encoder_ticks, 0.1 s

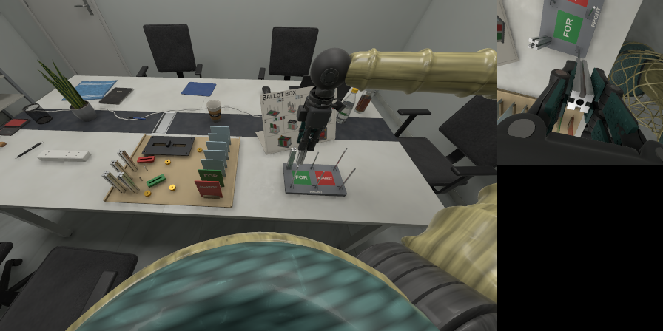R joints 143 70 47 135 -73 -85 -15, 494 -316 294, -1 0 -100, -96 30 1, 21. Torso joints 616. Base. Head -15 51. Camera 123 -20 709, 61 -16 -78, -26 -97 0
3676,2846,2582,3586,1221,1081,1876,21,616,0,0,2048,1878,2628

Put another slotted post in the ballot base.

3656,2855,2587,3591,1197,1087,1880,0,617,0,0,2048,1879,2628
